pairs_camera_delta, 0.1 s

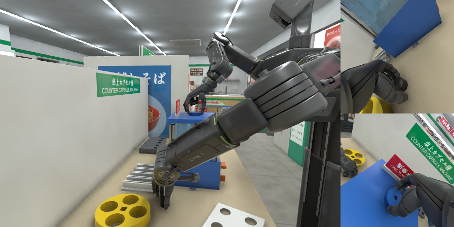R 103 -7 767, -1 99 15, -99 -4 15, 39, tips 13 12 105, 21 64 105, 5 65 106, -8 34 49, -18 33 44. L -16 280 600, -7 98 18, 11 18 -98, 44, tips 13 -11 105, 18 -68 105, 4 -67 105, -11 -68 102, -23 -70 92. Base. Camera 1142, 1 -99 -14

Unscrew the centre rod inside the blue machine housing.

R: position x=+1 y=-38 z=-5 rotation rx=+0.1 ry=-0.2 rz=+0.1 grip=-14 thumb thumb_x=+2 thumb_y=+25 thumb_z=-5 index index_x=-2 index_y=-11 index_z=-2 middle middle_x=+0 middle_y=-13 middle_z=-4 ring ring_x=+0 ring_y=+1 ring_z=-1 little little_x=+0 little_y=+0 little_z=-1 | L: position x=+1 y=-33 z=-5 rotation rx=-0.4 ry=+1.2 rz=+0.0 grip=+1 thumb thumb_x=+0 thumb_y=+0 thumb_z=+0 index index_x=+0 index_y=+0 index_z=+0 middle middle_x=+0 middle_y=+0 middle_z=+0 ring ring_x=+0 ring_y=+0 ring_z=+0 little little_x=+0 little_y=+0 little_z=+0 | base forward=+0 left=+0 turn_left=+0.0
